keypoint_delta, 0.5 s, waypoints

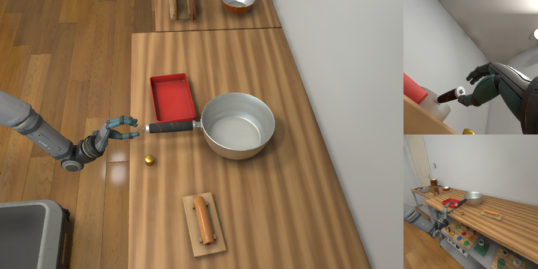R -156 796 592, 99 0 12, 0 -100 0, 37, tips 13 14 105, 20 64 105, 6 64 105. Base. Camera 868, 3 81 59, 100 -4 0

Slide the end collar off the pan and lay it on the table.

R533497497499495502499504502t500500500i500500500m500499500 B500500500
